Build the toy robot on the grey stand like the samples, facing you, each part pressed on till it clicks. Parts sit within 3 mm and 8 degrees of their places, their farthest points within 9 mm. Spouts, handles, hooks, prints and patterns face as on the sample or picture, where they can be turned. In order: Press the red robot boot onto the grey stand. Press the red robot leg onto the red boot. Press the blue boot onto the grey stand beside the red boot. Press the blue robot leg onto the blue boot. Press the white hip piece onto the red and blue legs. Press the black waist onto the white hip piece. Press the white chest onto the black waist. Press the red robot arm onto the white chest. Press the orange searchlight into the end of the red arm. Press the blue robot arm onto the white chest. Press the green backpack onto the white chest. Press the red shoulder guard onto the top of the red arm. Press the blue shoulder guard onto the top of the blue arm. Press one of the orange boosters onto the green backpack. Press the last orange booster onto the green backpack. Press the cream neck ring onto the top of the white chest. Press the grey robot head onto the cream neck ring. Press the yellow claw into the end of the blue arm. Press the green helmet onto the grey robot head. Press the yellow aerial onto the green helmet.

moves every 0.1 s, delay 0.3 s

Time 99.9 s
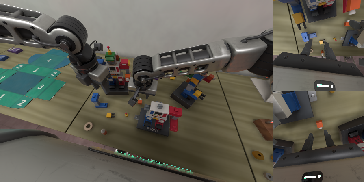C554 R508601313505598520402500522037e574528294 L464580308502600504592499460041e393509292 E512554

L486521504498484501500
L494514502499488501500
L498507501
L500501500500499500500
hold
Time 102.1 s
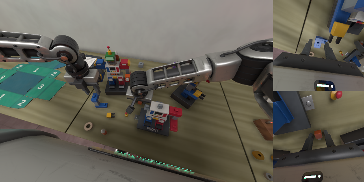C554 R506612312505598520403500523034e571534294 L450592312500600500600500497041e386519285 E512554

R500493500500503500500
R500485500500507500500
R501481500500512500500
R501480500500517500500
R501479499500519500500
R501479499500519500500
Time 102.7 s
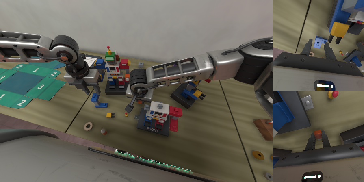C554 R506609312506598520404500527021e571533294 L450592312500600500600500497041e386519285 E512554

R501479498500519500500
R501479498500519500500
R500480498500519500500
R500480498500519500500
R501479497500519500500
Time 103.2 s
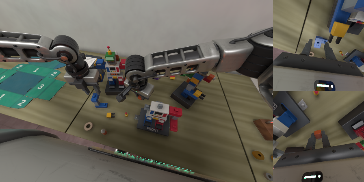C554 R507598311512598517419500558021e570528294 L450592312500600500600500497041e386519285 E512554

R501479497499519500500e497488500
R501480496499519500500e496488500
R501480496500519500500
R501480495500519500500
R501480494500519500500
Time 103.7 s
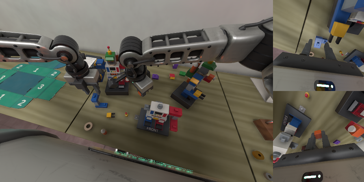C554 R507587310517598512444500583021e569523295 L450592312500600500600500497041e386519286 E512554

R500480493500519500500
R500480492500519500500
R501481491500519500500
R501482490500519500500
R501484487500519500500e500480496
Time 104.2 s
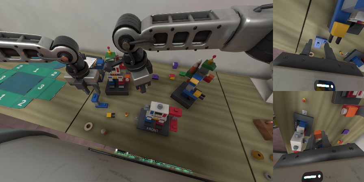C554 R507576307520598505477500597021e568517294 L450592312500600500600500497041e386519286 E512554

R501487484499518500500e500478495
R501491481499519500500e502486496 L500500500
R501496480500519500500
R501500479500519500500
R502502479500519500500
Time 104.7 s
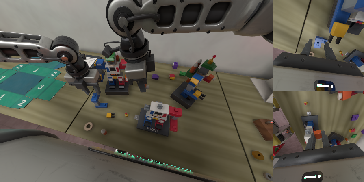C554 R508567301521598498513500599021e568509293 L450592312500600500600500497041e386519286 E512554

R504503479500519500500
R506504479500519500500
R508504480499519500500
R510504482499520500500
R512504484500519500500
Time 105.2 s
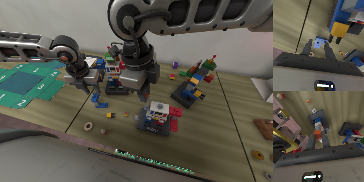C554 R509566289518598491547499588021e571507291 L450592312500600500600500497041e386519286 E512554

R514504486500519500500
R515504487499519500500
R517504489499519500500e523506493
R518504491500519500500
R518504493500519500500
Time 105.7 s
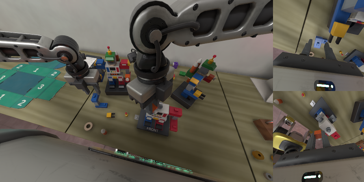C554 R515568280514598485575500566021e579506289 L450592312500600500600500497041e386519286 E512554

R518504494500519500500
R519504495500519500500
R519506495500519499500
R517508495500519499500
R516510496500519500500
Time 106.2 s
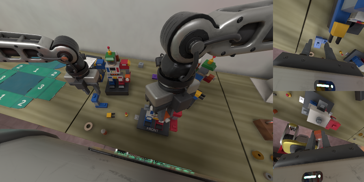C554 R524571275507598481594500535021e592509284 L450592312500600500600500497041e386519286 E512554

R514513496500519500500
R512516497500518500500
R508517498500518500500
R504517499500515500500
R502516499500511500500
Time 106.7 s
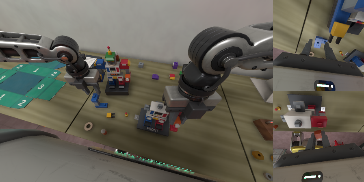C554 R533576272500598479600500499021e604511276 L450592312500600500600500497041e386519286 E512554

R500510500500506500500
hold
hold
hold
hold
